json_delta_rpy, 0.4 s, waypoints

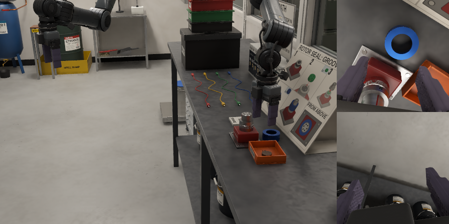R 533 43 222, 0 0 -100, 0 -100 0, 94. L 53 702 81, 0 0 -100, 15 99 0, 70. Base. Camera 1019 1577 602, -52 -78 -36, -83 56 -2

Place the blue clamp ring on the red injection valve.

{"right": {"position": {"x": 0.0, "y": 0.0, "z": -0.2}}, "left": {"position": {"x": -24.8, "y": 14.6, "z": -23.2}, "rotation": {"roll": 0.3, "pitch": 0.2, "yaw": 1.2}}, "base": {"forward": 0.0, "left": -0.1, "turn_left": 0.0}}
